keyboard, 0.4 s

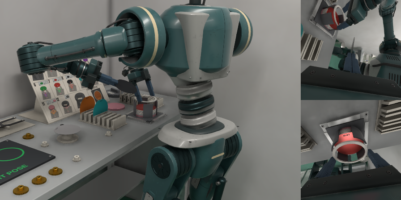R -3 438 1511, 36 91 -21, 51 0 86, 98. L -131 342 1364, 92 36 13, 38 -89 -23, 0. Base. Camera 533, 1 29 96, 100 -4 0

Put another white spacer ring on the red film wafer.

R> f24 s1 x4
